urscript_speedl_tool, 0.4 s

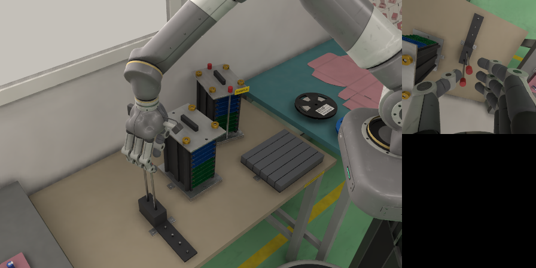R -131 768 779, -2 100 -4, -54 -4 -84, 30, tips 0 -28 176, 30 26 178, 0 25 178, -30 26 178. Base. Camera 1826, 1 66 75, 100 -1 0

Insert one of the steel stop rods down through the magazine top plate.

speedl(in_tool([-0.002, 0.000, 0.020, 0.00, 0.01, -0.01]), a=5)
rq_move(205)
set_thumb([0.000, 0.000, 0.000])
set_index([0.000, 0.000, 0.000])
set_middle([0.000, 0.000, 0.000])
set_ring([0.000, 0.000, 0.000])
set_base([0.000, 0.000, 0.000])
